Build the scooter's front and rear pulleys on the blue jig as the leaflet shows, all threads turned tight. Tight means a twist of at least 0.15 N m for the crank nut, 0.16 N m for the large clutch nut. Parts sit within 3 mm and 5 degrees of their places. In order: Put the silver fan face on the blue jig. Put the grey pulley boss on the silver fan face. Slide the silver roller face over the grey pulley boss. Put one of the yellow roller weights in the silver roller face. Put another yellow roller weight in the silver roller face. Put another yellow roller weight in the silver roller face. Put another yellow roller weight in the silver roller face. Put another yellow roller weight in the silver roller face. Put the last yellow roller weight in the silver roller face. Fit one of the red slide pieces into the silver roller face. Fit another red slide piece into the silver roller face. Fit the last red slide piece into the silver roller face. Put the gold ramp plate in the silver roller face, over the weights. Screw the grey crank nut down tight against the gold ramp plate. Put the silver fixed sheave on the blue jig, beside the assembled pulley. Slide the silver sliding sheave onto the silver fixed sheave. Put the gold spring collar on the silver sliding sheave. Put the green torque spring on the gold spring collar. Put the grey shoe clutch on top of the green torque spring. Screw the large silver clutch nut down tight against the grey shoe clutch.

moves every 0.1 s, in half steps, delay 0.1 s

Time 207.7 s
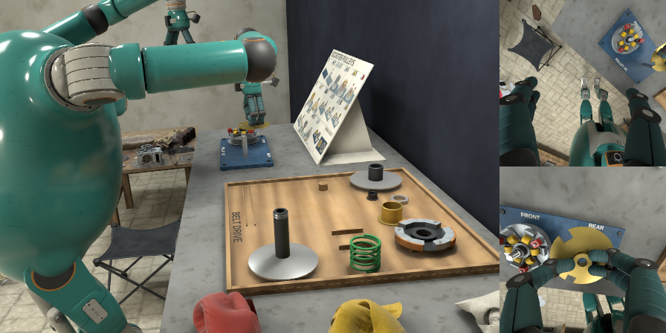C520 R494585576500600499532499405016t500481629i512515631m488514631e498531502 L443540617499600500565501424126t500575645i512426647m488426647e375507633

R469492594503466500500
R471494589503468500500
R479506566501474499500i500492495m500492495
R487518543501482499500
R495520520501490499500
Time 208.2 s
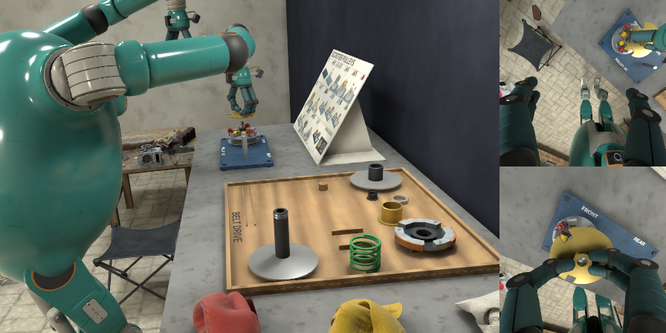C520 R486584600500600499560499420016t500481629i512515631m488514631e484529526 L443540617499600500565501424126t500575645i512426647m488426647e375507633

R500516506
R503510500
hold
hold
hold
hold
